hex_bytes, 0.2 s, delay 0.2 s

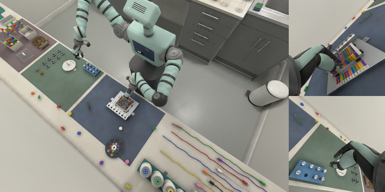R -520 810 668, 0 100 0, -80 0 -60, 8, tips 12 24 105, 13 53 105, 5 36 63. L -162 967 374, -16 96 -22, 49 28 83, 0, tips 13 -32 104, 14 -44 106, 5 -37 56. Base. Camera 1012, -2 92 38, 100 2 0

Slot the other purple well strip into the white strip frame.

800800800800800800E678008008008008008008008008007F482280C7BD7FF7FCFFE800800800800800800800800800800800800
